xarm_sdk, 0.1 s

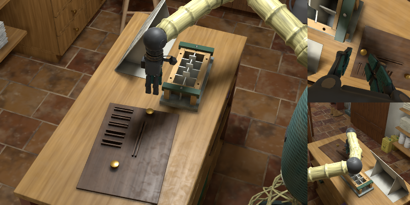R 730 -92 150, 0 0 -100, -9 100 0, 48. Camera 345 1178 1415, 20 -67 -72, -95 -31 2
arm.set_servo_cartesian([730.1, -92.4, 150.3, -179.7, -0.1, -174.6])
arm.set_gripper_position(362)

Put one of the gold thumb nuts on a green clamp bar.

arm.set_servo_cartesian([737.7, -67.2, 104.9, -180.1, 0.4, -174.3])
